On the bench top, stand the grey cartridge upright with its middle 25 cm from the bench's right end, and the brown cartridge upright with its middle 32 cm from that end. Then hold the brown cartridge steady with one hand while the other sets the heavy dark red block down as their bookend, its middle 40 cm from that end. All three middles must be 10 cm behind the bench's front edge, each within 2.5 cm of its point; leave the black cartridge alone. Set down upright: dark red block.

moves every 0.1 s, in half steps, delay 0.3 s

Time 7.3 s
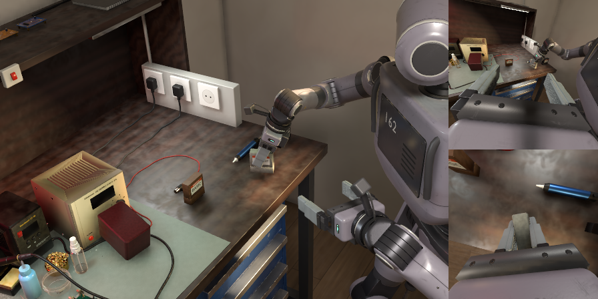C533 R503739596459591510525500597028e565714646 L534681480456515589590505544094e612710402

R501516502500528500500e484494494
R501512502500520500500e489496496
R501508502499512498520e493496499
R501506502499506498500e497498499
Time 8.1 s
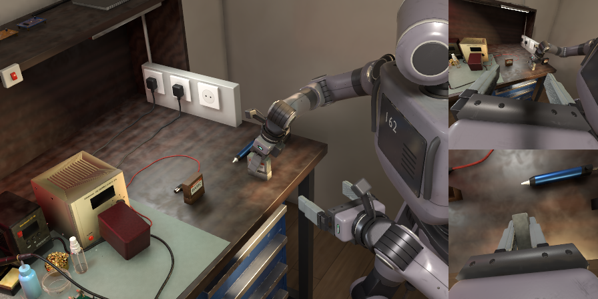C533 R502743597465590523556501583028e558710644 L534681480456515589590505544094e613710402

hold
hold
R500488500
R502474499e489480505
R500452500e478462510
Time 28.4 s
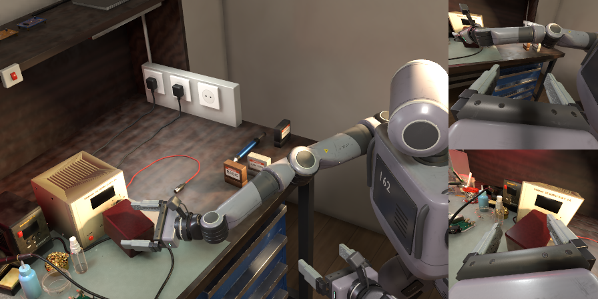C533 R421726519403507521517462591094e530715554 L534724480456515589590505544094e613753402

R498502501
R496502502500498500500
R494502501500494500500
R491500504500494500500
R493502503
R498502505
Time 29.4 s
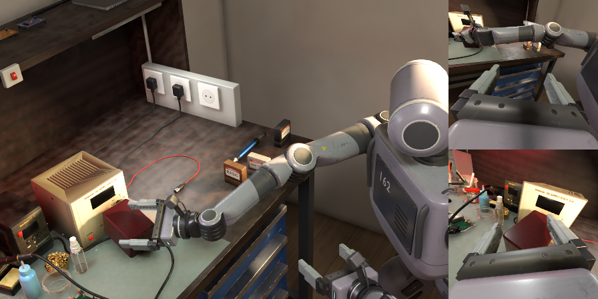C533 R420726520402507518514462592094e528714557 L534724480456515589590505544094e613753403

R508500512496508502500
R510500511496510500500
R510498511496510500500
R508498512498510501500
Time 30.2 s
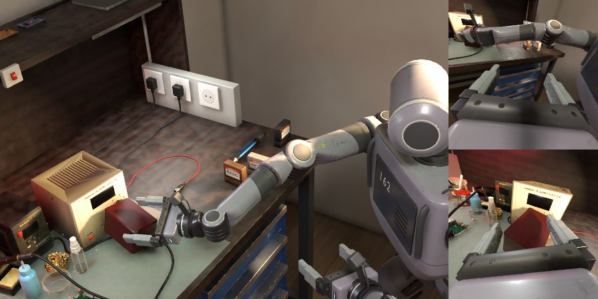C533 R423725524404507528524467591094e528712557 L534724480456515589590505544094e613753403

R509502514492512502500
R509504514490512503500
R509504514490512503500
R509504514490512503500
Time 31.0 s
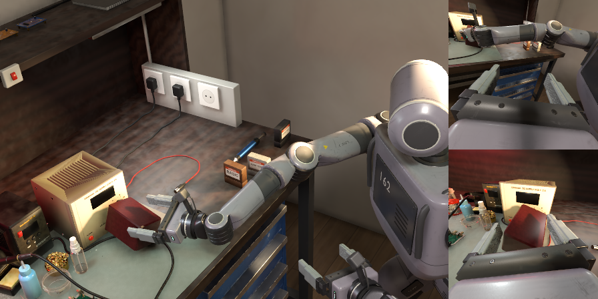C533 R428725527409508540538480590094e530713555 L534724480456515589590505544094e613753403

R503502507498504501500
hold
hold
R500504504496502502500
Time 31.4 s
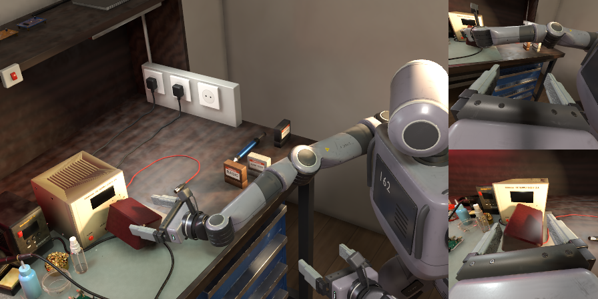C533 R430725528411508545543486589094e531713553 L534724480456515589590505544094e613753403

R501508506491502504500
R501510506486502507500
R501510506479504508500
R501512506476504510500
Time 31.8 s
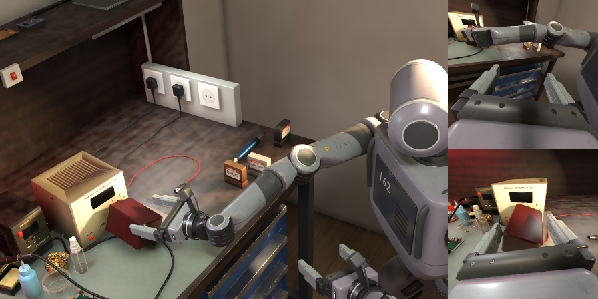C533 R430725528411508545544488589094e531714553 L534724480456515589590505544094e613753403

R501512506477504511500
R498512505476502510500
R496512506477502507500
R495512507481502507500
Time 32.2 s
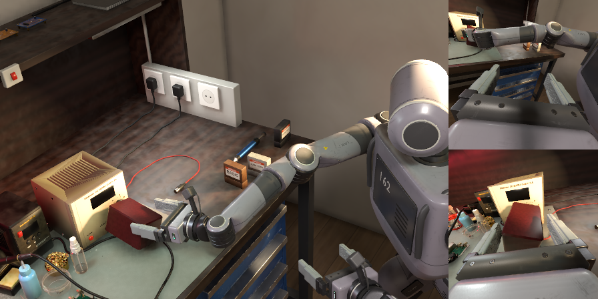C533 R430727529411509545546504589094e530714555 L534724480456515589590505544094e613753403

R492514506483500506500
R486514509484500503500
R483516511487500502500
R482516513492500502500
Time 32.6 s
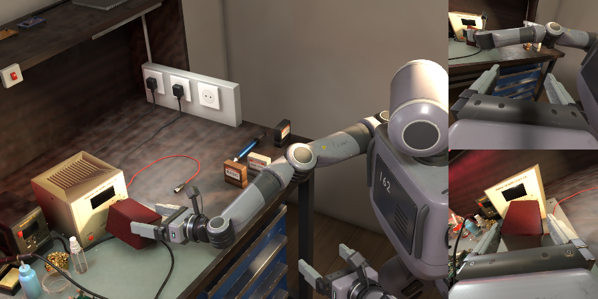C533 R430730529411510544546521586094e529714556 L534724480456515589590505544094e613753402

R482516513496500500500
R482516518497502499500
R486516518499502498466
hold
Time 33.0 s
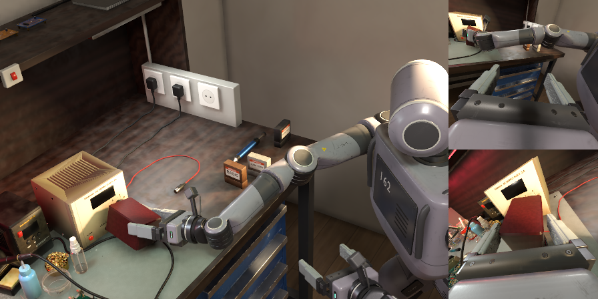C533 R427731528409511541542531585094e529716555 L534724480456515589590505544094e613753402

R493512521
hold
hold
hold
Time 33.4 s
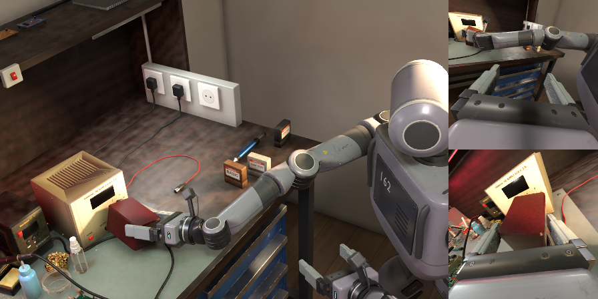C533 R426732528408511539540533586094e530718554 L534724480456515589590505544094e613753403

R494510519
R496508515
R500502509
R504496503502500499500
R509490496504498498500
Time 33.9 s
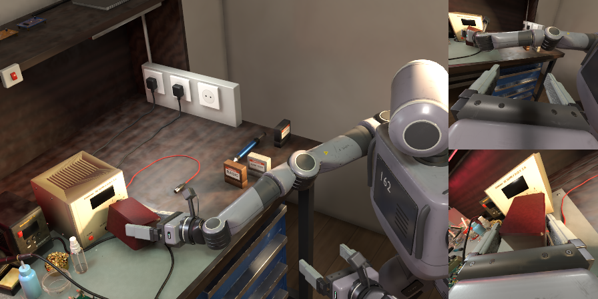C533 R426732528409511539541533585092e530718553 L534724480456515589590505544094e613753403

R515484490505498497500
R527480487511498495500
R535478490514498493500
R542482495516496492500
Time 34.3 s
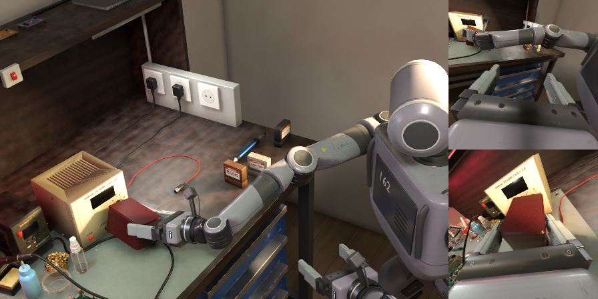C533 R427731528409513540542532585089e529716555 L534724480456515589590505544094e613753403

R545486501516494492500
R552486506518490491500
R555488509518488491500
R555492509516488492500
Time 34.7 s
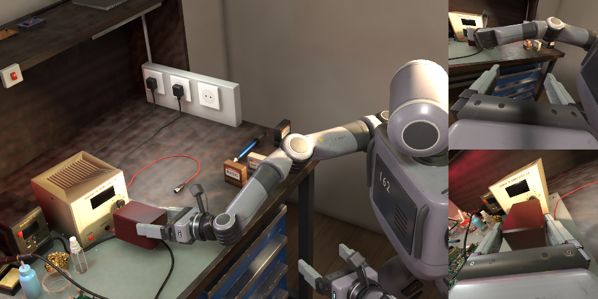C533 R434729526409515539542521588086e527708561 L534724480456515589590505544094e613753402

R550494507514488493500
R538492506511490495500
R525492506508494498500e503478516
R512494503
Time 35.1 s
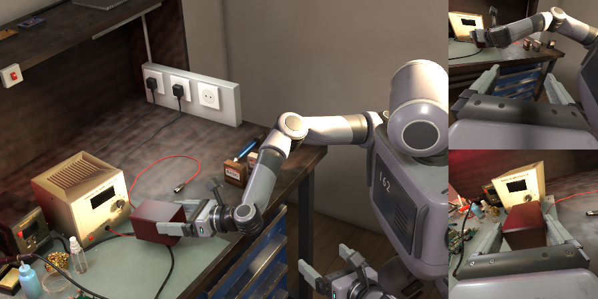C533 R446728527407518533535507593085e525699573 L534724480456515589590505543094e613753403

hold
R500496500
R500496500502500504500
hold
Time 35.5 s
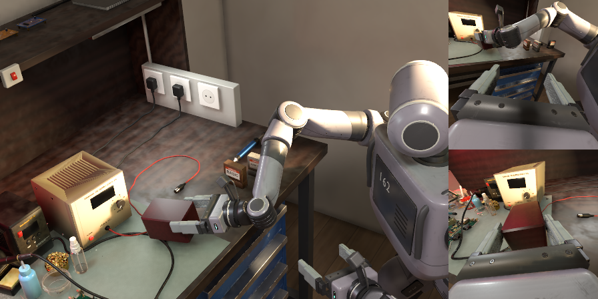C533 R452727528407520529530500595085e525695577 L534724480456515589590505544094e613753402

hold
R500500500500500504500
R502504499500500509500
R502508499499500512500
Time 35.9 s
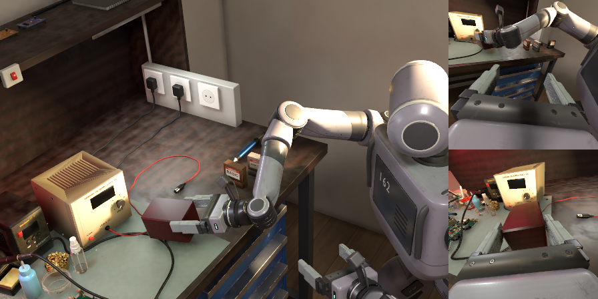C533 R452727528406519530530500595085e525695577 L534724480456515589590505544094e613753402

R504510500498500514500
R504512503499502516500
R503514501498502514500
R503514501498502510500
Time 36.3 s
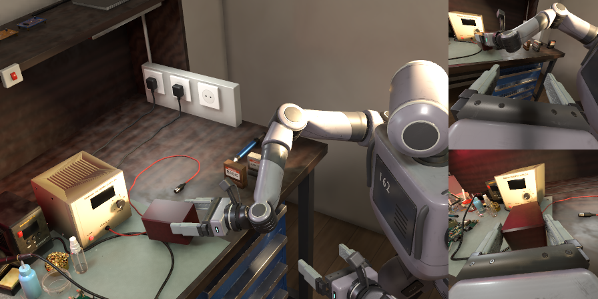C533 R452729528406515529530503595085e525696577 L534724480456515589590505544094e613753402

R503510501498500505510
hold
R500502500
hold
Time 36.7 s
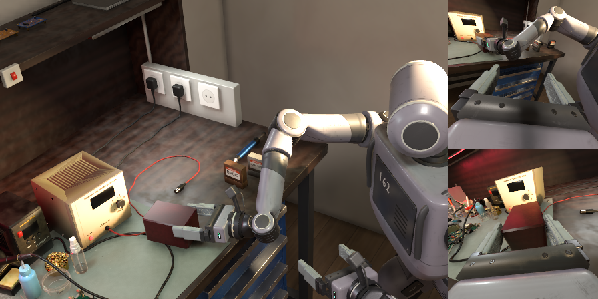C533 R453731528405506530531507595085e524699575 L534724480456515589590505544094e613753402

hold
hold
hold
hold
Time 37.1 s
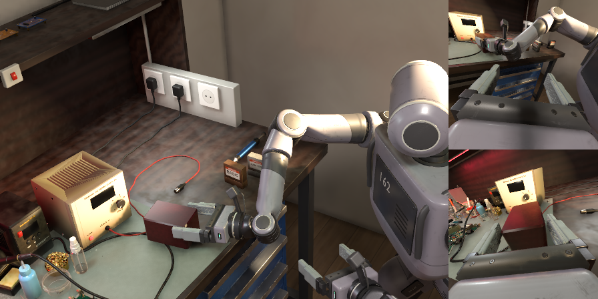C533 R453732528405506530530508595094e524700575 L534724480456515589590505544094e613753402

R498504501503504496500
R493506503505508491500
R486510507505510487500
R478514510505510487500
R470518512505508491500
R465520515
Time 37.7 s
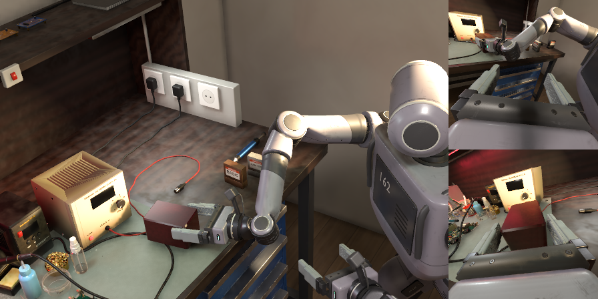C533 R452732528406508533533505594094e524700574 L534724480456515589590505544094e613753402

R467520514
R477512511500500500500
R489506505
hold
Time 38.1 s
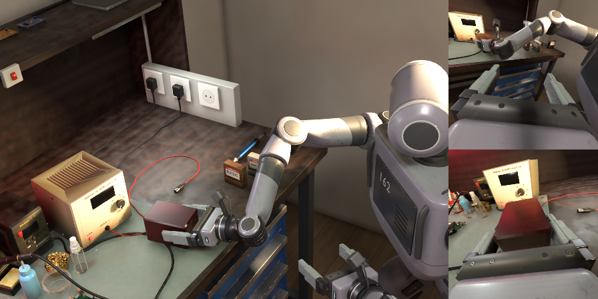C533 R446736531409514538539500592094e524704572 L534724480456515589590505544094e613753402

hold
R500500500500500500472
hold
hold
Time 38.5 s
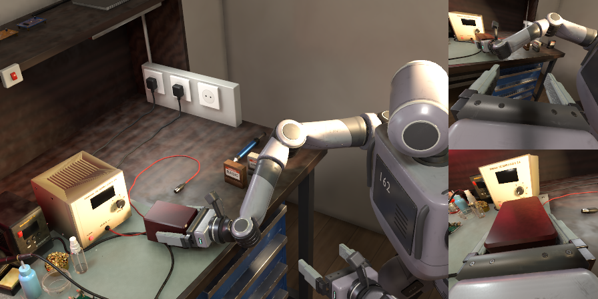C533 R443738532409514538539500592094e524706572 L534724480456515589590505544094e613753402

hold
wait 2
R500496500 L500496500
R500484500e501482497 L500484500e500484500
R500466500e501464497 L500468500e502466499
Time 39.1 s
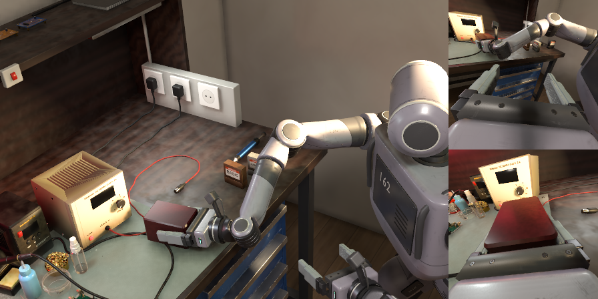C533 R443738532409514538539500592086e524706572 L534724480456515589590505544094e613753402

R500446500e502452499 L503454501e500456500
R502440499e501448502 L503448501e495452498
R502446499e501454502 L500452500e497456499
R501450502e501456502 L500456500e497456499
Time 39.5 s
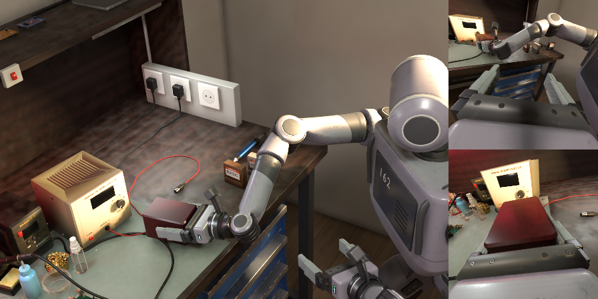C533 R443734532409514538539500592085e524702572 L534719480456515589590505544094e612749402

R500458500e500458500 L500460500e500460500
R500458500e500458500 L502460499e501460502
R502456499e500458500 L502460499e503460501
R500460500e500462500 L500466500e503462501
